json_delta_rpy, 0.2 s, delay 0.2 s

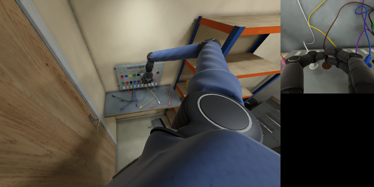R 691 -741 162, 17 -10 -98, 63 78 3, 0, tips 0 -16 161, 15 1 160, -15 11 161. Base. Head -44 46. Camera 111 -67 910, 49 -48 -73, -70 -72 0

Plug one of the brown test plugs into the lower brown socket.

{"arm": {"position": {"x": 2.8, "y": -2.1, "z": -1.9}}}
